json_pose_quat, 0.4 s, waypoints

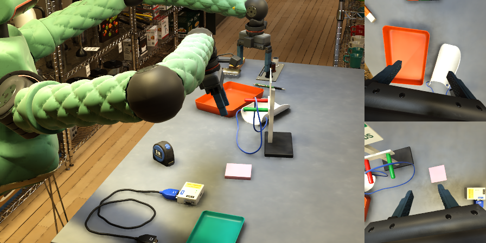R 641 -320 190, 30 -16 -94, -48 -88 -1, 60. L 930 43 162, 0 0 -100, 44 -90 0, 110. Camera -23 -1717 871, 32 85 -43, 93 -36 -2
{"right": {"position": [0.641, -0.320, 0.190], "rotation": [0.041, 0.953, -0.246, 0.170], "gripper": 0.060}, "left": {"position": [0.930, 0.043, 0.162], "rotation": [0.000, -0.974, -0.227, 0.002], "gripper": 0.110}}

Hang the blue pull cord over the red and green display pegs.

{"done": true}
